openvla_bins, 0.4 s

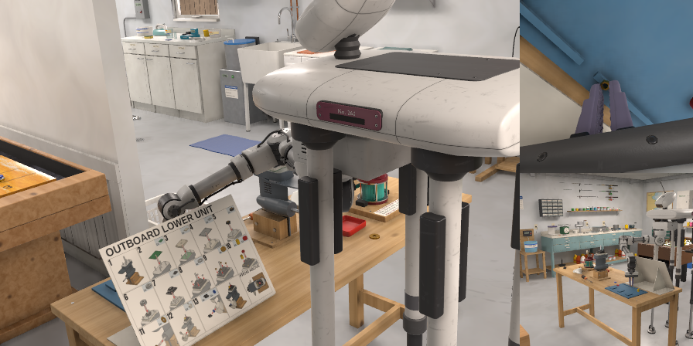R -228 304 1688, 7 94 33, -21 -31 93, 9. Base. Camera 858, -7 -94 -33

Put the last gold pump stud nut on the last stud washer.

138 73 135 128 124 127 16 128 128 128
